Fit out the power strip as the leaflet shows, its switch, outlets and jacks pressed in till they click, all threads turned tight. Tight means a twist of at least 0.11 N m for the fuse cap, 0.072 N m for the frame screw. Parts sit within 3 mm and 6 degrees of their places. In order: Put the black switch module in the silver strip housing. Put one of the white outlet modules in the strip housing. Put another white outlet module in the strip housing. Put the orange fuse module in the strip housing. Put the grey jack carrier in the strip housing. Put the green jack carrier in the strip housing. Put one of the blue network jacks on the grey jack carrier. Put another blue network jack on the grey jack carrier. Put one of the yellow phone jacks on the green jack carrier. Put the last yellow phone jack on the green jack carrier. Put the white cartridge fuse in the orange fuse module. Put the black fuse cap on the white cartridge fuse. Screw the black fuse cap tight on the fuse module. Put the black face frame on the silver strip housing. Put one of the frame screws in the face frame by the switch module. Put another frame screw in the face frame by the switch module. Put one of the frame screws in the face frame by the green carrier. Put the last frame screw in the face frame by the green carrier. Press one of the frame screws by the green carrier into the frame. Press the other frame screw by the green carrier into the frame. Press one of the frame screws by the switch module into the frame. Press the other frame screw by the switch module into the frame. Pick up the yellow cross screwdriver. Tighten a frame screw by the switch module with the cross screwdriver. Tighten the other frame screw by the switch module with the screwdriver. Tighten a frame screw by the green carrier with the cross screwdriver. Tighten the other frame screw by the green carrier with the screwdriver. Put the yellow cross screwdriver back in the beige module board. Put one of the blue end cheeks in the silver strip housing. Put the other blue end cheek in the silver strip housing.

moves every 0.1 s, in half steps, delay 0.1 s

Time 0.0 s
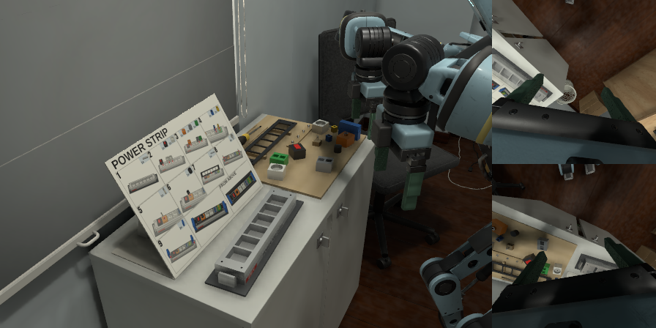C530 R572634522500600500511500401110e579592596 L559612419500600500513500401110e619578375

hold
R500496500e496506498 L500496500e496506498
R500484500e494514495 L500484500e488512497
R500470500e491510491 L500470500e485508499
R501460498e494500490 L500458500499500502500e486498502
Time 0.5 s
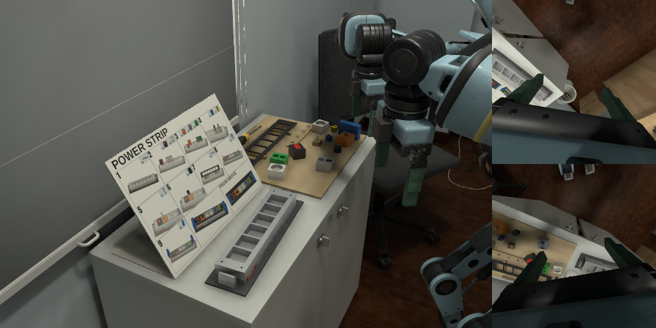C530 R572631522500600500511500401110e578593596 L560610419500600500513500401110e618580375

R500450500499500502500e496490489 L502448501e487488505
R500446500e498480490 L502446501e490478506
R502450501e500476491 L502450501e492474507
R500456500e502472492 L501454498500500500500e495472506
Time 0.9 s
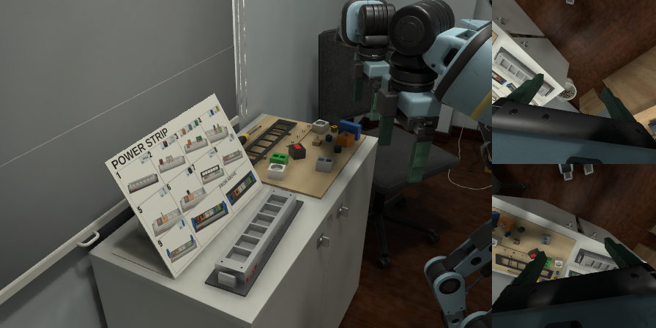C530 R572620522499600500511500401110e577591594 L560598419499600500513500401110e615577376

R500460500e503470495 L500458500e497470505
R501458498e505470494 L500458500e499468506
R500454500e505468494 L502456501e504460506
R500462500e506470496 L500462500e505462504
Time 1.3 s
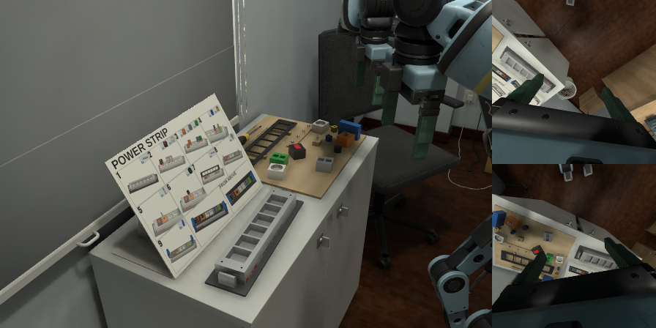C530 R572610521499600500511500401110e578585592 L560588419499600500513500401110e614570377

R502468501e508474497 L500468500e505468504
R500466500e510472498 L500466500e506466505
R500464500e511470496 L500464500e508462506
R500466500e512472495 L500466500e507464508
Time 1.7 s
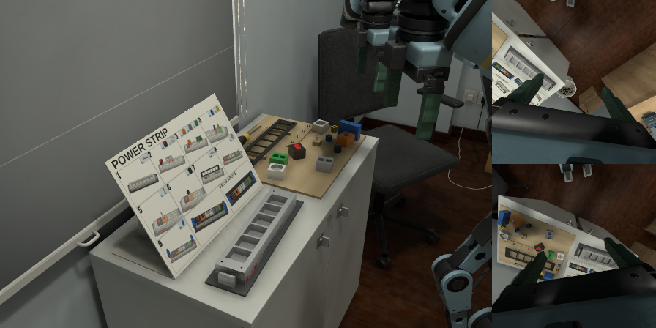C530 R572602522499600500511500401110e580578592 L560580419499600500513500401110e616562378

R500476500e515478496 L497476501e507470508
R498490499e514488498 L496492500501500498500e508478506
R498504499501500498500e506502496 L496506500
hold
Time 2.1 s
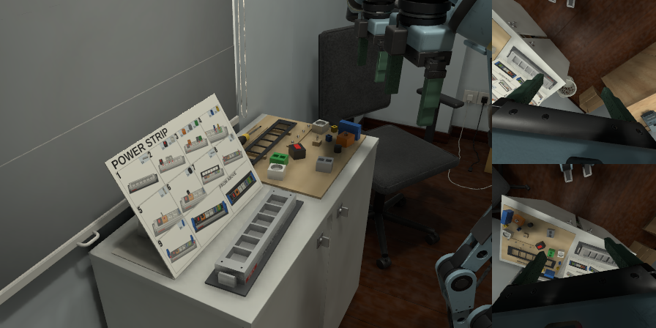C530 R572598522500600500511500401110e583573591 L560576419500600501513501401110e617555380

hold
hold
hold
R500498500 B501501500
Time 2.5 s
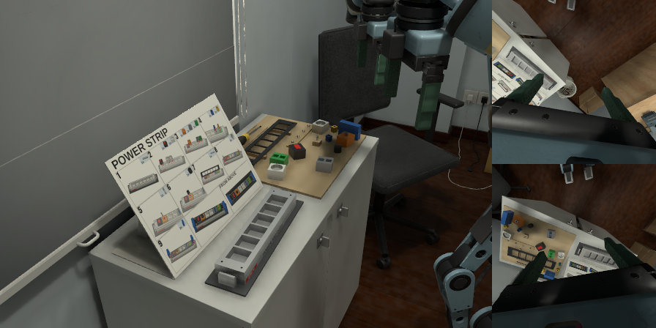C530 R572598522500600500511500401110e583574590 L559577419500600501513501401110e617555380

B508504498
B518509495
B529514492
B538519490
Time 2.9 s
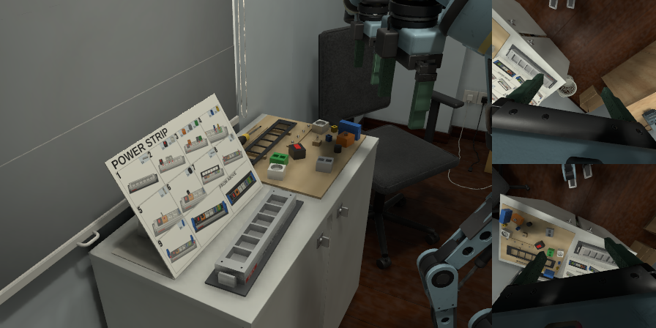C530 R569598520500600500510500401110e580574589 L555576417500600500512500401110e613555378

B546523488
B551525487
B555527486
B558528485
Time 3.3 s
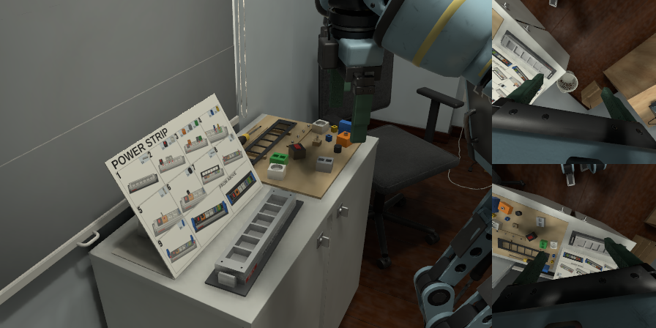C530 R549598511500600500507500400110e565574581 L532577409500600501508501400110e591555369

B557527485
B556527486
B551525487
B545522488
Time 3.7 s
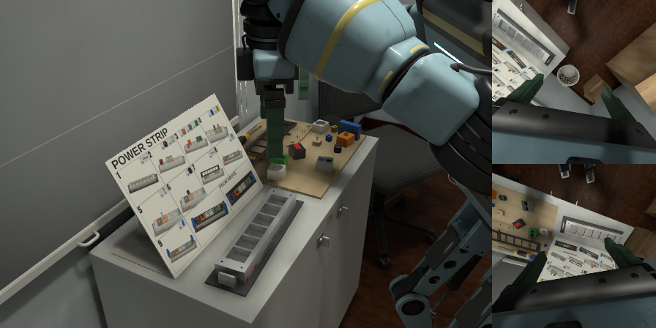C530 R526598502500600500502500400110e545574571 L503577401500600501503501400110e561555358

B538518490
B529514492
B518509495
B508505498
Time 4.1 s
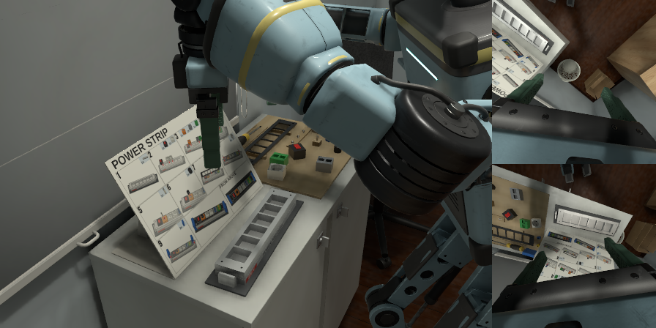C530 R511599497501600500499500400110e531574565 L486577396501600501501501400110e540555352

hold
hold
hold
hold
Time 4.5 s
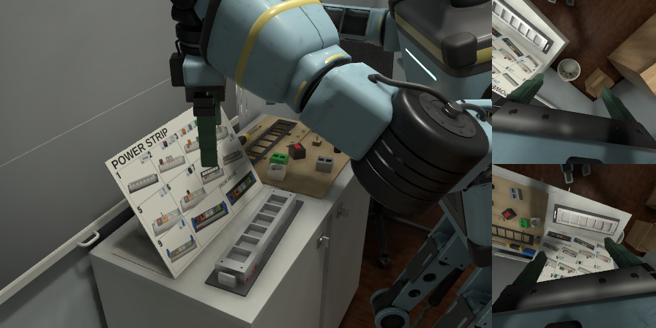C530 R511598497500600500499500400110e530574564 L486577396500600501500501400110e538555351

hold
hold
hold
hold
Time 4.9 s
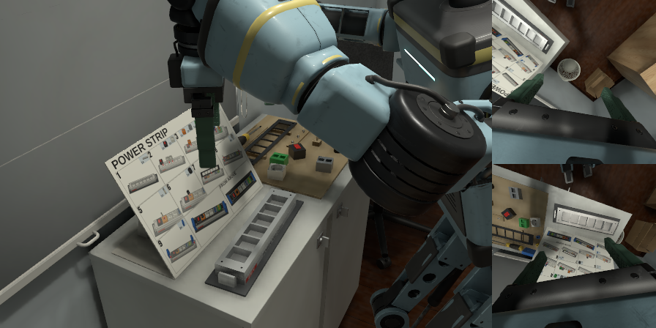C530 R511598496500600500499500400110e530574564 L486577396500600501500501400110e538555351

hold
R505510513500514500500e511492519
R510518529500528500495e523484540
R513520537500534500500e530476548
R513522537500536500500e535470548
